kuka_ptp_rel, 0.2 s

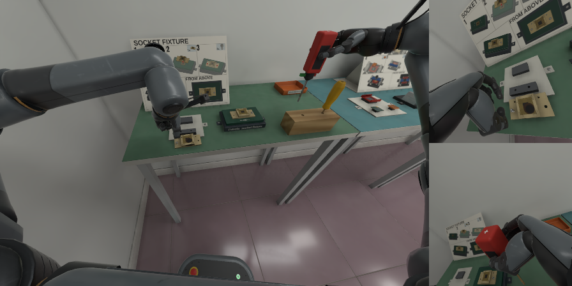R joints 57 61 -13 55 -66 77 -161, 661 -284 272, -8 90 -44, 100 7 -3, 36, tips 18 19 124, 26 71 125, 6 71 124, -15 71 121. L joints 83 74 -64 120 -112 102 -81, 488 173 65, -1 0 -100, -78 -63 0, 7, tips 17 -30 108, 25 -63 109, 6 -44 74, -13 -40 67. Torso joints 527. Base. Camera 130 6 402, 69 5 -73, 7 -100 0

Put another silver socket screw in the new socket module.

R: PTP_REL {A1 -0.07, A2 0.06, A3 0.04, A4 0.24, A5 -0.01, A6 -0.06, A7 0.14}
R: GRIP(21.0)
L: PTP_REL {A1 -1.43, A2 0.50, A3 -0.67, A4 1.13, A5 -1.24, A6 -1.15, A7 1.36}
L: GRIP(6.9)
